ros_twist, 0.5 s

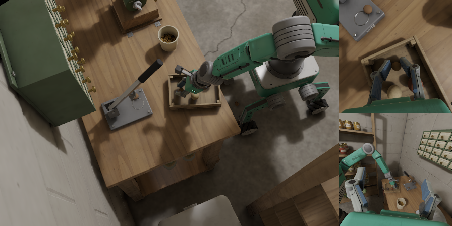R 426 -234 544, 29 95 -10, 95 -30 -10, 116. L 611 157 31, 48 -23 -85, -44 -90 0, 23. Camera 765 720 1425, -6 -33 -94, -96 29 -4

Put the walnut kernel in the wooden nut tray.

right_twist: {linear: {x: 0.000, y: 0.001, z: 0.000}, angular: {x: 0.00, y: 0.00, z: 0.00}}
right_gripper: {position: 0.116}
left_twist: {linear: {x: 0.002, y: 0.000, z: -0.004}, angular: {x: 0.00, y: 0.00, z: 0.00}}
left_gripper: {position: 0.033}
